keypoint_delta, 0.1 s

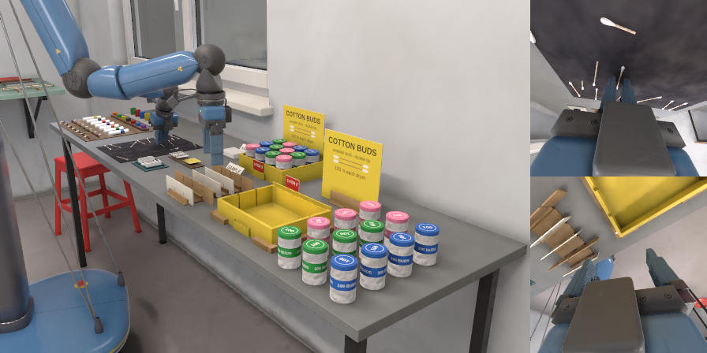R -128 349 1194, 0 100 0, 28 0 -96, 94. L -396 493 1872, -24 91 34, -81 0 -58, 13. Base. Camera 511, 0 32 95, 100 1 0

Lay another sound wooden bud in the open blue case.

R500500500 L500501500510500507490500493 B500500500
